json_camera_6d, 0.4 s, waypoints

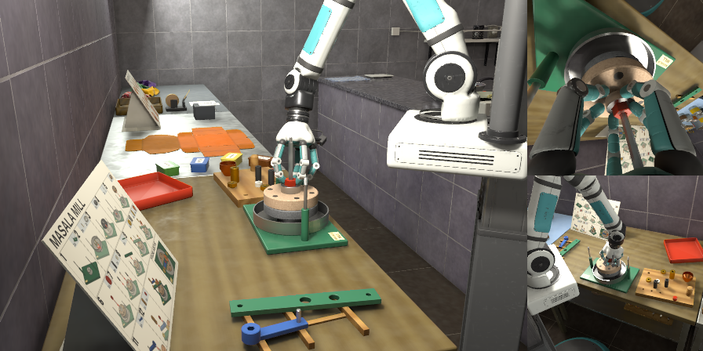R 76 10 1300, -9 99 -6, -25 -8 -97, 43, tips 0 -28 146, 25 -8 145, 20 22 147, -20 22 147, -24 -8 145. Base. Camera 1375, -1 -95 -30
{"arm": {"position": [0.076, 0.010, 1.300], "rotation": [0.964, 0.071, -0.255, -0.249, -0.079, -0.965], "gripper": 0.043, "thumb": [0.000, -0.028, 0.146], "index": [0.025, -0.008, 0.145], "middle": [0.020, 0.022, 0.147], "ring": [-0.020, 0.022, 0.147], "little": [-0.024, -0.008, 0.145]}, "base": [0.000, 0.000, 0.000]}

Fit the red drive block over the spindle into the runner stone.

{"arm": {"position": [0.076, 0.010, 1.300], "rotation": [0.964, 0.072, -0.254, -0.249, -0.078, -0.965], "gripper": 0.051, "thumb": [0.000, -0.037, 0.147], "index": [0.035, -0.011, 0.147], "middle": [0.021, 0.029, 0.147], "ring": [-0.021, 0.029, 0.147], "little": [-0.034, -0.011, 0.147]}, "base": [0.000, 0.000, 0.000]}
